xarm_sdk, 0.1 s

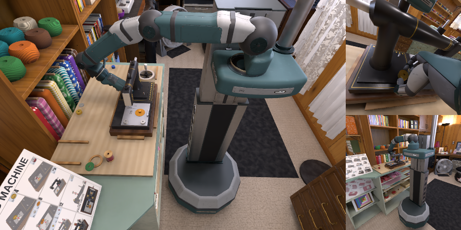R -46 -494 954, -21 19 -96, 48 88 7, 17, tips 18 25 107, 17 69 108, 6 45 69. Base. Camera 662 -268 1606, -66 1 -75, -1 100 2
arm.set_servo_cartesian([-46.3, -493.6, 954.3, 175.9, -16.2, 152.7])
arm.set_gripper_position(150)
arm.move_thumb(17.9, 24.8, 106.7)
arm.move_index(17.1, 68.9, 108.3)
arm.move_middle(6.4, 44.7, 68.7)
base.move(0.0, 0.0, 0.0)

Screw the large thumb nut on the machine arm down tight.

arm.set_servo_cartesian([-46.3, -493.9, 954.4, 176.0, -16.2, 152.6])
arm.set_gripper_position(143)
arm.move_thumb(5.7, 25.9, 106.7)
arm.move_index(27.9, 66.8, 108.2)
arm.move_middle(6.4, 44.7, 68.4)
base.move(-0.1, 0.0, 0.0)
